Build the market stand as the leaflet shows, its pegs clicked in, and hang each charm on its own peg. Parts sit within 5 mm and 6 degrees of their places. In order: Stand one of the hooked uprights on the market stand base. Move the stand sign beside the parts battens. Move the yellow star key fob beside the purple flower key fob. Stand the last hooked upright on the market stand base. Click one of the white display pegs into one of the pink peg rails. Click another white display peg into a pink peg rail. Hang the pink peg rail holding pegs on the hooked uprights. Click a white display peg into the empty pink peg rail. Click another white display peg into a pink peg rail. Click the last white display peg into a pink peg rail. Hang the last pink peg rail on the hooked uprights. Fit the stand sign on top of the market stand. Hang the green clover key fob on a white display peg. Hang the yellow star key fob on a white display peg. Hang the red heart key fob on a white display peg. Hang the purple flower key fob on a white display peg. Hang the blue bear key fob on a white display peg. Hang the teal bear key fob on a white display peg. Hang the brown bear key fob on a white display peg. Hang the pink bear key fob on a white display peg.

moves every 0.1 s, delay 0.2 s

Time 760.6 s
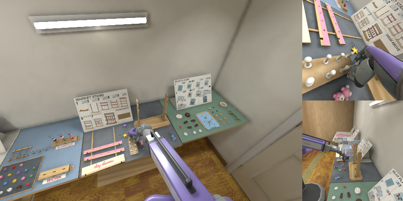C543 R468717373500600500415500553000t518538603i520554603m507535584r492531575l482532568e504657336

R500492500m500499496r500499496l501499496
R499485501m500499496r500499496l501500496
R494479502501501500500m500499496r500499496l501500497
R487473503t501504498i501496497m500499496r500499496l501500497
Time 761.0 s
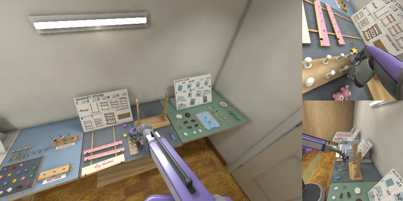C543 R468715373500600500415500553000t518538604i520554603m507533579r492529571l483530563e504656336

R478471500501501500500t500502499i500497498m500500496r500500496l500501499
R468472496501501500500m500501498r499501498l500501501
R459478490m500501501l500501502
R452485486501501501500r499501500l500500503
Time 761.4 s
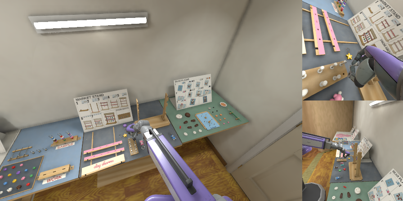C543 R464706374500600501416499554000t518538604i520554603m507532574r492528567l483530559e500648336

R448492482m500500502
R446498479t501503498i501496498l501500501
R445504477t501504497m500500499r500500497l501500500
R445508477500499502500t501505497i501495497m500500497r500500496l501500498
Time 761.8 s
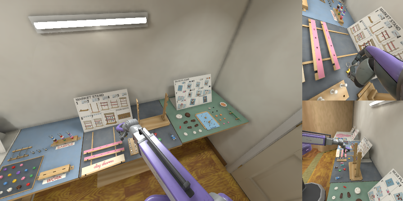C543 R446699370500600502417499555000t517538604i519555603m507533575r492530568l482531560e485643332

R446512477i501494496m500500496
R447515478t501506497r500500496l501500498
R447518479499499500500m500500498
R449519481
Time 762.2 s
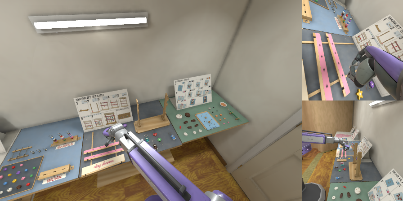C543 R424701362499600502416498555000t518538604i520554603m507533572r492529566l483531558e467645327

R454520484
R461518487499500500500
R472514491
R482509494
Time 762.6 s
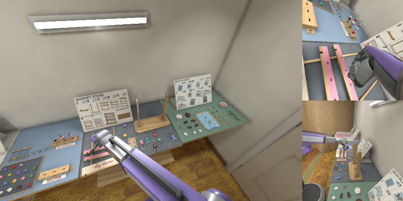C543 R402710354500600501416499554000t518538604i520554603m507533571r492529564l483530557e446653323

R492505496t501504498i501496498
Rt500502499i500498499m500500501r500500499l501500502
Rm500500503r500500501l501500503
Rm500500504r499500502l501501504
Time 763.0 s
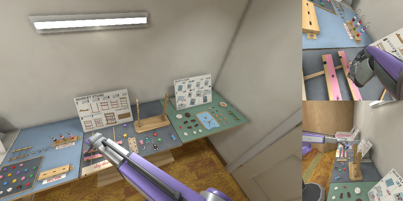C543 R396713352500600500416500554000t518538604i520554603m507533571r492529564l483530557e441655322

Rm500500504r499500502
hold
hold
R500500499m500500501l501500502
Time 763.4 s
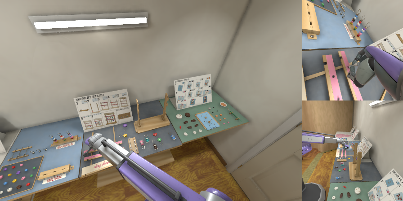C543 R396713352500600500416500554000t518538604i519555603m507533575r492529568l483531560e441656322

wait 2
R500501498498500498500
R499503498495500496500
R498504498494499495500
R498504500495499496500
R499504501
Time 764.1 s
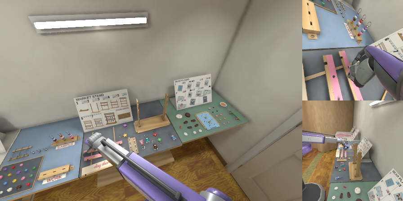C543 R395713352502600497416503554000t518538604i519555603m507533576r492529568l483531561e440655323

R500505501
R501505500
R501506500t501503498i501496498
R501507499t501504498m500500499r500500498l501500500
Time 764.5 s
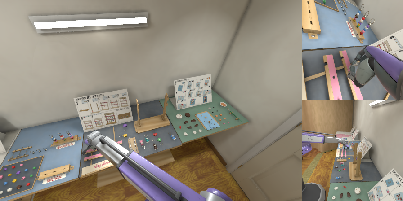C543 R395715352506600493416509553000t518538604i519555603m507533576r492529568l483531561e437656326

R501508498i501495498m500500497r500500497l501500499
R501510498t501505498m500500496r500500496l500500498
R501511498i501494497r500500496l500500498
R500511499m500500497r500500496
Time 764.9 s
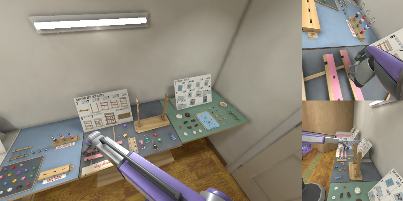C543 R395716353505600493416509553000t518538603i520554602m507533574r492529568l483531560e437657327

R500509499l501500499
hold
hold
hold
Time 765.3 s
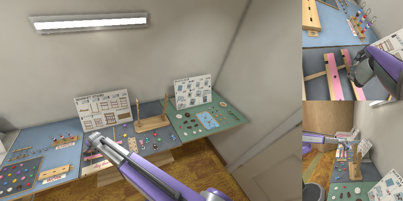C543 R394718353505600493416508553000t518538603i520553601m507533571r492529564l483531557e436658327

R500506499t500503499i500498499r500500499
R500504499t500500501i499500500r500500501l500500501
R500502499t500499500i500501500r499500500l500500501
R501500499r499500500l500500501
R501497499t500498500i500501501r500500499l500500499
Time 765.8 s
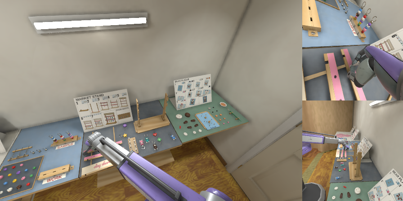C543 R394718353505600493416508553000t518538603i520554601m507533570r492529565l483531557e436658327

R501492499t500498500i500501501
R501484499t500495501i500505502m500500501r501500500l501500501
R502477499t499491501i499510503m500501508r500500505l501500505
R507474500500499500500t499494501i498508503m500502509r499501510l500501509
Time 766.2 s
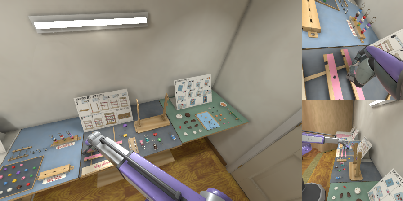C543 R395716352506600493416509553000t518535603i520556602m507533570r492529564l482531556e437657326

R515475503501497499500t499499500m499502509l500501506
R528477507501493499500t500502500m499502508r499501506
R539479510501490499500t500502500l500500505
R550482513501488500500m500501505r500501503l500501506
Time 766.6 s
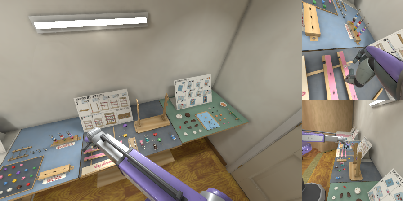C543 R399706353506600494414509551005t517529604i518564605m506535580r492530574l482531564e440649326

R555485514501487500500l500501502
R560491515501486500500m500501502r500501502l500501502
R560496516501485500500l500501502
R561502517501485501500l500500503
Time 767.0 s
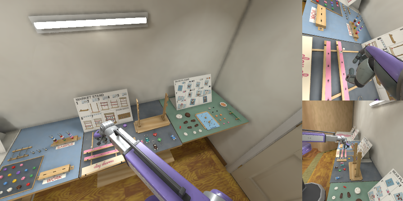C543 R418699359507600496407508537004t518531604i518564605m506536586r491531577l482532568e456642331

R561507517501486502500
R559513516501487503500l500500501
R555516514501489503500
R546517512500491503500
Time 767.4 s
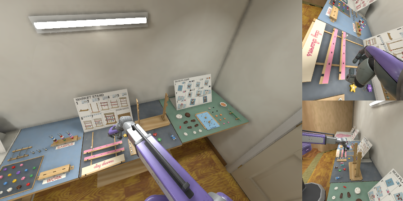C543 R441700365505600499402505518004t517531604i518564605m506536586r491531579l482532570e478642339

R538517510500493502500
R525513507500495502500
R515508503
R506503501500499500500
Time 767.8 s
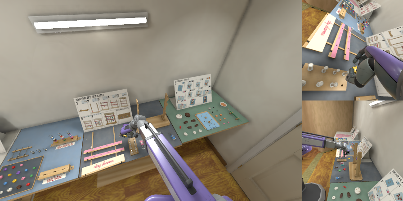C543 R458707370500600500400500506004t517531604i518564605m506536586r491531579l482532570e495648346

hold
hold
hold
hold
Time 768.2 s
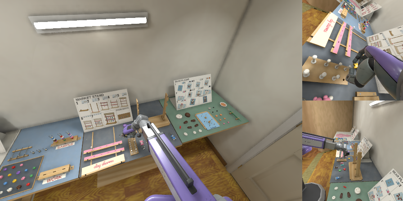C543 R460708371500600500400500505004t517531604i518564605m506536586r491531579l482532570e499650347

R501505498
R501510498
R500516498
R500519499
R500517499
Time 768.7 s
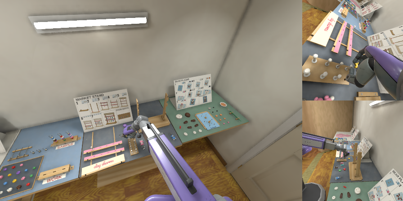C543 R460710370500600500400500505004t517531604i518564605m506536586r491531579l482532570e498652347

R501513499
R501507499
hold
hold
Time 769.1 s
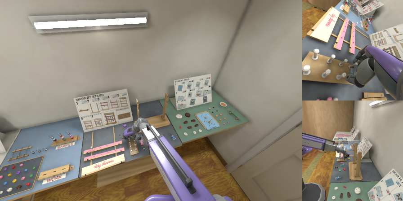C543 R460716370500600500400500505004t517531604i518564605m506536586r491531579l482532570e498657347

hold
Rt500504500i500497499
Rt500505500i500495499
hold
Ri501495499
Rt500502500i501495499
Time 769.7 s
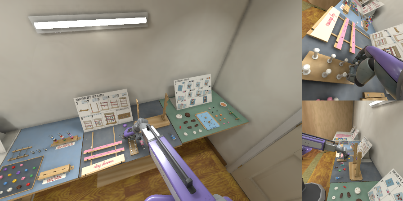C543 R460717370500600500400500505000t517535604i518561604m506536586r491531579l482532570e498657347

hold
Rt500503500i500496499
Ri500499500
Rt500500499i500498499r500500498
